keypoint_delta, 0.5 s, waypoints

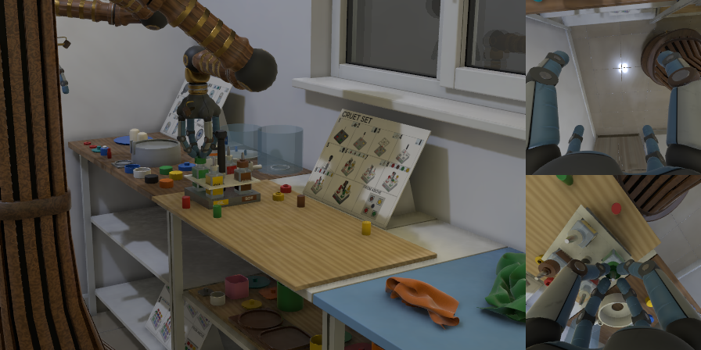R -194 540 2365, 1 100 0, -52 1 86, 24, tips 0 -22 179, 22 0 179, 0 22 179, -21 0 179. L -772 389 2687, 0 100 0, 94 0 -33, 195, tips 0 110 179, 110 0 179, 0 -110 179, -110 0 179. Base. Camera 698, 0 25 97, 100 0 0

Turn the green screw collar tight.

R501508500503500498493500502t500500500i500500500m500499500r500500500 L500500500 B500500500
